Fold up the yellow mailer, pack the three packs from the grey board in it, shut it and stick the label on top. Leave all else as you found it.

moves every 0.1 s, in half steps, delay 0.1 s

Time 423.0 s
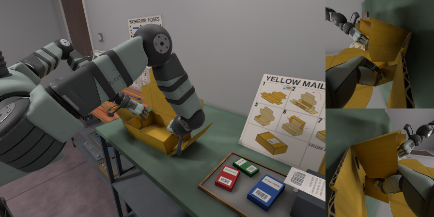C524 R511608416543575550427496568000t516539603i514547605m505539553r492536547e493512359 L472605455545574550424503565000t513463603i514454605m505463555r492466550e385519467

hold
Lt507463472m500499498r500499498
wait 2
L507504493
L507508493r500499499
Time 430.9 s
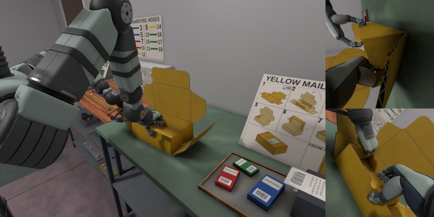C524 R483601419510597524538474589050t511509605i518571605m504571605r490572602e472493364 L474607455547572551423505564000t507464603i514456604m505462553r492464547e387522468

Rt501503500
hold
Rt501502500 L496506495498502503500
Rt501502500
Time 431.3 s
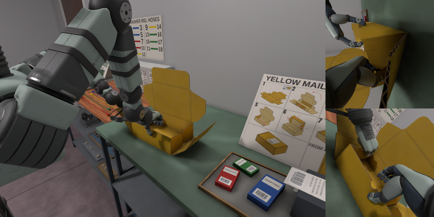C524 R482601419510597524538474589049t511509605i518571605m504571605r490572602e471493364 L474607455547573550423505564000t507464603i514456604m505462553r492464547e387522468

Rt502501500 Lt512462473
hold
Rt502500500
hold
L496510495
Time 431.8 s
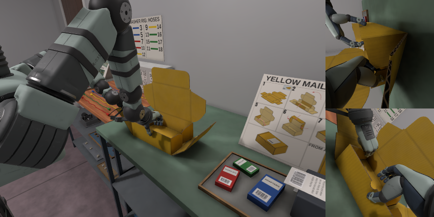C524 R482601419510597524538474589050t513509605i518571605m504571605r490572602e471493364 L474607455547573550423505564000t507464603i514456604m505462553r492464547e387522468

L496514495
Rt500500499 L495518497
L495522497
Rt499500500 L495522497
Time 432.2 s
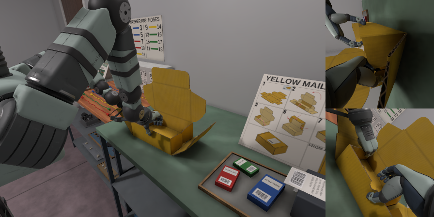C524 R482601419510597524538474589050t513508604i518571605m504571605r490572602e471493364 L474607455547572550423506564000t506464603i514456604m505462553r492464547e387523468

Rt499500500 L495524497
hold
hold
R512472472497492501500 L495524497
R523440451496484502500 L495526497
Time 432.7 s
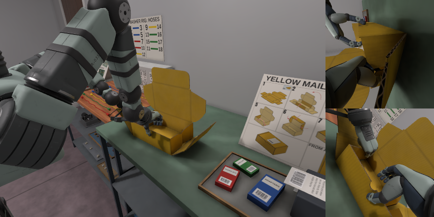C524 R482600418510597523537475589051t513508604i518571605m504571605r490572602e472492362 L474608455548572550423506564000t505464602i514456604m505462552r492464547e388523468

R532418444496482502500t499500501
R538416453495486504500
R551440454493490503500
R566472446495492501500
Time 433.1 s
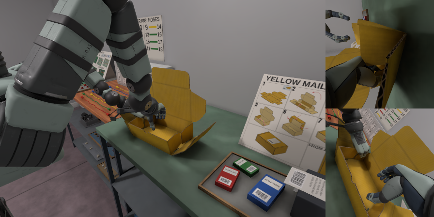C524 R489584408506598521528478593051t512507605i518571605m504571605r490571602e476481340 L474608455548572550423506564000t505464602i514456604m505462552r492464547e388523468

R581492437496492502500 L495524497
R588498432499494502500t500500499
R590498429499494502500
R589498430
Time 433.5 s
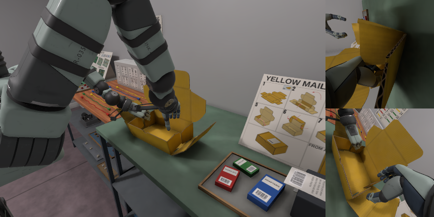C524 R505582395505598519524480595051t512508605i518571605m504571605r490571602e486484323 L474608455548572550423506564000t505464602i514457604m505462552r492464547e388523468

R590498433497496501500
R589500435497494501500
R580500441497494501500
R565504451497496501500
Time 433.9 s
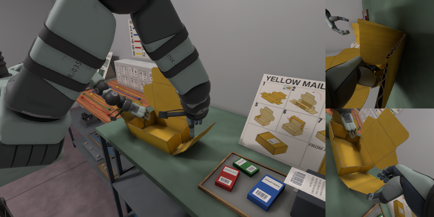C524 R522581383503598518520481596051t512508604i518571605m504571605r490571602e489487314 L474608455548572550423506564000t505464602i514457604m505462552r492464547e388523468

R541510471498502499500
R516524489498508499500
R495548504498514499500
R485566510500518500500
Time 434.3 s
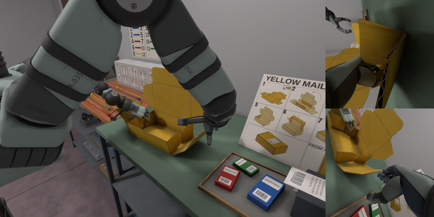C524 R531584376504598517521482596051t512507604i518571605m504571605r490571602e493491311 L474608455548572550423506564000t505464602i514457604m505462552r492464547e388523468

R488550509
hold
R500502500
hold
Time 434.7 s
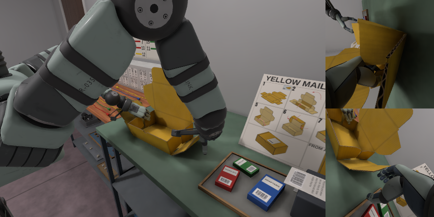C524 R529593377505598517529482594051t512507604i518571605m504571605r490571602e496495313 L474608455548572550423506564000t505464602i514457604m505462552r492464547e388523468

R496500502500502500500
R479494520502506501500
R458490538503510499500
R444490550507514497500
